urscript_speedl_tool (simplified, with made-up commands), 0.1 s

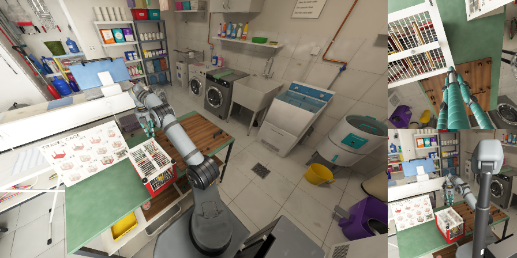R -291 602 633, 0 100 0, -93 0 37, 23. Base. Camera 847, 0 66 75, 100 0 0

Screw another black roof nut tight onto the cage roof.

speedl(in_tool([0.008, -0.005, 0.033, 0.00, 0.00, 0.00]), a=5)
rq_move(254)
set_base([0.000, 0.000, 0.00])
